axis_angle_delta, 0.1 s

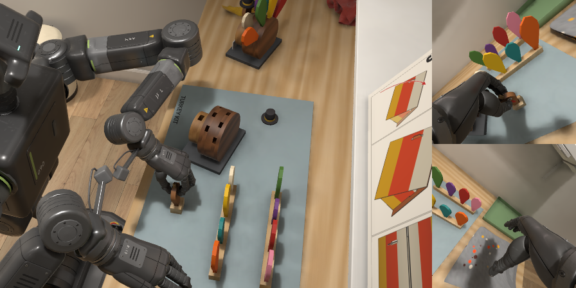R 464 -303 291, 0 0 -100, 100 0 0, 96, tips 15 -12 123, 21 106 124, 4 106 125, -13 107 122, -28 104 102. L 416 7 90, 0 1 -100, -100 0 0, 11, tips 19 -34 125, 21 -59 125, 4 -60 126, -10 -40 66, -21 -39 60. Base. Camera 634 -600 1073, -12 61 -78, 98 19 0

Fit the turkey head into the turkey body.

right position: 0.0 0.0 0.0
left position: 0.0 0.0 0.0; gripper: 0.7; thumb: -0.1 -0.2 0.0; index: 0.1 0.3 0.0; middle: 0.0 0.1 0.0; ring: 0.0 -0.1 -0.1; little: 0.0 0.0 0.0
base: 0.0 0.0 0.0
